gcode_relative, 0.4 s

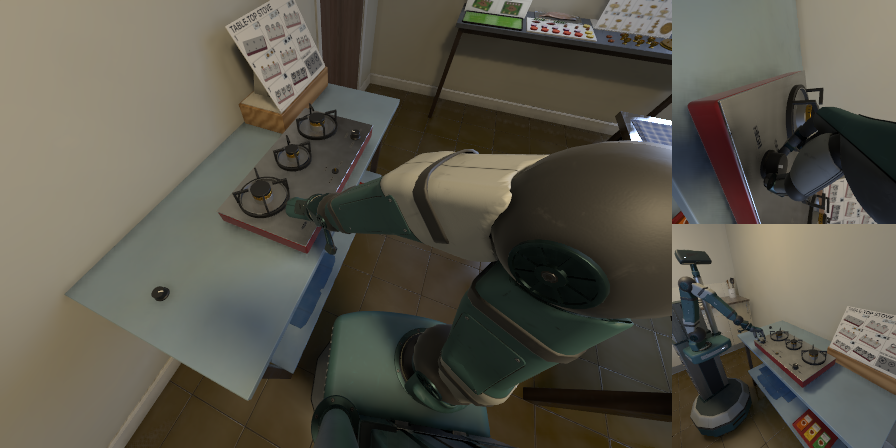R 398 317 101, 59 -8 -81, 10 99 -3, 15, tips 15 26 124, 15 68 125, 6 44 63. Base. Camera 9 183 658, 54 8 -84, 14 -99 0

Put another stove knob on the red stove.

G91 G1 X1.4 Y0.1 Z0.5 A1.2 B11.1 C-10.8 S0.5
